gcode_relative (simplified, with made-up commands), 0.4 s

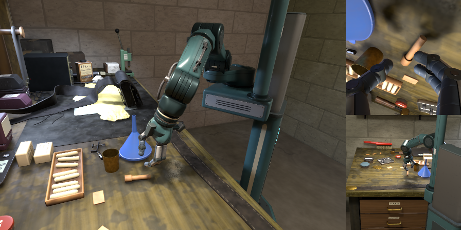R 141 581 68, 35 16 -92, -91 29 -30, 26, tips 0 -20 122, 10 20 123, -10 20 123. Camera -163 968 414, 46 -79 -40, -85 -52 4

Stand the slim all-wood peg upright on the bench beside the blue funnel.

G91 G1 X-2.3 Y7.1 Z-11.0 A3.4 B8.3 C-13.5 S25.3
